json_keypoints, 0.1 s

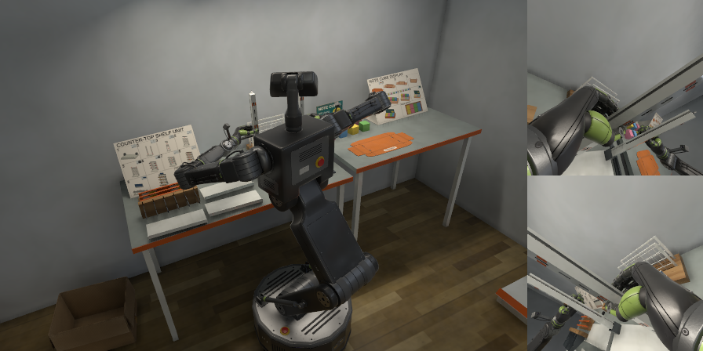R 402 -411 997, 26 97 -3, 97 -26 1, 24, tips 14 26 125, 20 65 125, 4 65 125, -13 65 121, -28 61 109. L 481 -146 1022, -28 -96 -1, -96 28 2, 24, tips 16 -25 124, 21 -64 125, 3 -65 126, -13 -65 122, -27 -62 109. Base. Camera -894 834 1798, 68 -50 -53, -63 -77 -7
{"right": {"points": [371.2, -526.6, 1000.0, 380.9, -405.0, 996.4, 423.7, -416.5, 996.9], "thumb": [14.4, 25.7, 124.5], "index": [20.2, 64.8, 125.4], "middle": [3.9, 65.2, 125.0], "ring": [-12.7, 65.5, 121.3], "little": [-27.6, 60.8, 108.8]}, "left": {"points": [513.6, -31.0, 1023.4, 459.2, -140.3, 1022.4, 501.8, -152.5, 1021.6], "thumb": [15.6, -24.9, 124.4], "index": [20.9, -63.8, 125.2], "middle": [3.3, -64.8, 125.5], "ring": [-12.9, -64.7, 121.7], "little": [-27.2, -62.1, 108.6]}, "base": [0.0, 0.0, 0.000]}

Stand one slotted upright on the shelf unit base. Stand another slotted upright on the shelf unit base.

{"right": {"points": [370.8, -526.2, 995.6, 387.7, -406.5, 992.1, 416.2, -414.2, 992.3], "thumb": [16.3, 54.1, 115.2], "index": [20.0, 49.4, 120.4], "middle": [4.5, 56.4, 121.3], "ring": [-12.4, 62.0, 120.2], "little": [-27.1, 60.2, 108.7]}, "left": {"points": [513.7, -30.9, 1023.0, 466.4, -142.2, 1021.8, 494.8, -150.3, 1021.2], "thumb": [18.7, -53.6, 114.5], "index": [20.0, -45.7, 118.4], "middle": [4.2, -57.8, 122.9], "ring": [-12.2, -59.8, 120.1], "little": [-27.1, -61.4, 109.3]}}
